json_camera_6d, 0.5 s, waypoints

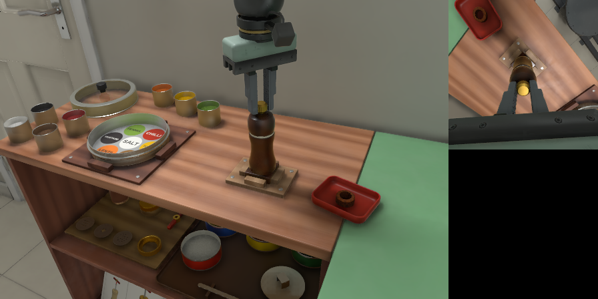R 64 -79 657, 7 83 55, -92 27 -29, 20. Camera 462, -7 -83 -55
{"arm": {"position": [0.064, -0.079, 0.657], "rotation": [0.388, 0.484, -0.784, -0.919, 0.267, -0.290], "gripper": 0.020}}

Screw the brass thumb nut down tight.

{"arm": {"position": [0.064, -0.079, 0.657], "rotation": [-0.620, 0.468, -0.630, -0.781, -0.296, 0.550], "gripper": 0.000}}
